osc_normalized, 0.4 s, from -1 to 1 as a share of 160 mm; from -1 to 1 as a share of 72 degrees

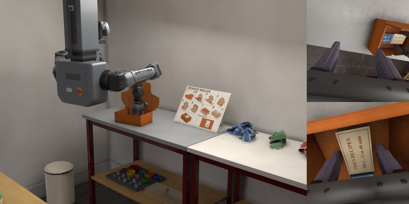R 506 -46 33, 0 0 -100, -100 -2 0, 72. L 531 277 209, 1 -34 -94, 3 -94 34, 72. Base. Camera -1683 -1735 790, 80 56 -22, 58 -82 0

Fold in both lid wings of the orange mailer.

[-0.019, -0.092, 0.543, 0.000, 0.001, 0.168, -0.53, 0.000, 0.000, 0.000, 0.000, 0.000, 0.000, -0.53, 0.000, 0.000, 0.000]
